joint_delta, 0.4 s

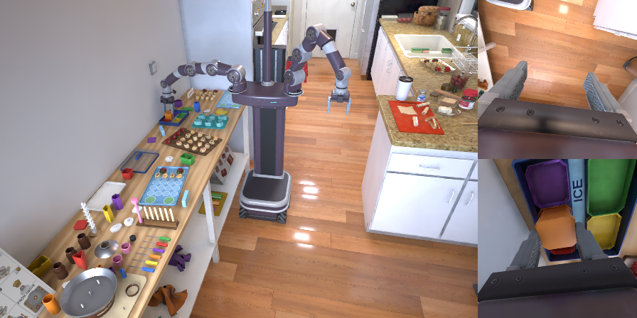R joints 98 80 6 39 7 53 -98, -3 -756 63, 9 -5 -100, 7 100 -5, 58. L joints 49 18 5 113 0 44 -49, 295 456 294, 0 0 -100, 0 100 0, 94. Torso joints 782. Base. Camera 2014 309 1154, -79 -21 -58, -22 97 -5

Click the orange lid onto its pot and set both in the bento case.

R500509497493500500500490 L499499500501500499501500 B500500500
